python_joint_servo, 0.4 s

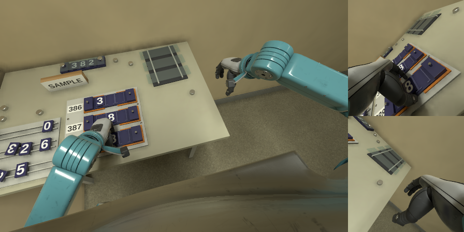R joints 27 59 -34 126 32 -73 50, 455 -289 98, 0 0 -100, 100 0 0, 66, tips 15 6 125, 21 87 125, 4 87 125. L joints 4 20 -34 131 -9 -86 38, 376 140 30, 2 1 -100, -100 1 -2, 33, tips 15 -14 124, 15 -80 126, 6 -43 74. Torso joints 300. Base. Camera 134 -16 556, 46 -12 -88, -25 -97 0
right.servo_j([0.468, 1.033, -0.585, 2.193, 0.567, -1.278, 0.864])
right.gripper.move(0.066)
right.move_thumb(0.015, 0.006, 0.125)
right.move_index(0.021, 0.087, 0.125)
right.move_middle(0.004, 0.087, 0.125)
left.servo_j([0.063, 0.356, -0.589, 2.288, -0.155, -1.500, 0.659])
left.gripper.move(0.033)
left.move_thumb(0.015, -0.014, 0.124)
left.move_index(0.015, -0.080, 0.126)
left.move_middle(0.006, -0.043, 0.074)
torso.move(0.300)
base.move(0.000, 0.000, 0.000)

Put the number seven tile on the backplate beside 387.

right.servo_j([0.469, 1.033, -0.586, 2.194, 0.566, -1.280, 0.865])
right.move_index(0.021, 0.088, 0.125)
left.servo_j([0.086, 0.371, -0.532, 2.367, -0.100, -1.590, 0.631])
left.gripper.move(0.032)
